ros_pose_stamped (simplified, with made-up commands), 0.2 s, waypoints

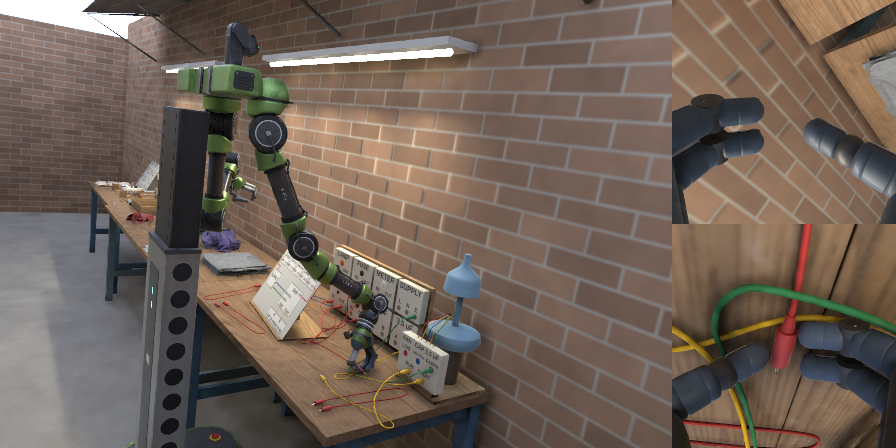R 434 -427 3, 5 -17 -98, 96 28 0, 18, tips 0 -18 130, 12 17 131, -12 17 130. L 360 504 419, 75 -1 -66, -48 69 -55, 24, tips 0 21 130, 12 -20 131, -12 -20 131. Base. Camera -576 -1691 808, 54 82 -19, 84 -52 13
right_pose: {position: {x: 0.4342, y: -0.4272, z: 0.0033}, orientation: {x: 0.599, y: 0.796, z: -0.050, w: 0.071}}
right_gripper: {position: 0.0181}
right_thumb: {thumb_x: 0.0000, thumb_y: -0.0182, thumb_z: 0.1298}
right_index: {index_x: 0.0115, index_y: 0.0171, index_z: 0.1308}
right_middle: {middle_x: -0.0115, middle_y: 0.0169, middle_z: 0.1301}
left_pose: {position: {x: 0.3600, y: 0.5037, z: 0.4195}, orientation: {x: -0.359, y: 0.837, z: -0.166, w: 0.377}}
left_gripper: {position: 0.0238}
left_thumb: {thumb_x: 0.0000, thumb_y: 0.0209, thumb_z: 0.1295}
left_index: {index_x: 0.0115, index_y: -0.0204, index_z: 0.1306}
left_middle: {middle_x: -0.0115, middle_y: -0.0196, middle_z: 0.1310}
base: {forward: 0.0000, left: 0.0000, turn_left: 0.000}

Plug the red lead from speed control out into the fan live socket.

right_pose: {position: {x: 0.4329, y: -0.4189, z: -0.0003}, orientation: {x: 0.701, y: 0.708, z: -0.066, w: 0.062}}
right_gripper: {position: 0.0187}
right_thumb: {thumb_x: 0.0000, thumb_y: -0.0174, thumb_z: 0.1300}
right_index: {index_x: 0.0115, index_y: 0.0175, index_z: 0.1310}
right_middle: {middle_x: -0.0115, middle_y: 0.0168, middle_z: 0.1305}
left_pose: {position: {x: 0.3603, y: 0.5043, z: 0.4193}, orientation: {x: -0.359, y: 0.838, z: -0.165, w: 0.377}}
left_gripper: {position: 0.0234}
left_thumb: {thumb_x: 0.0000, thumb_y: 0.0208, thumb_z: 0.1296}
left_index: {index_x: 0.0115, index_y: -0.0209, index_z: 0.1307}
left_middle: {middle_x: -0.0115, middle_y: -0.0195, middle_z: 0.1310}
base: {forward: 0.0003, left: 0.0005, turn_left: 0.000}
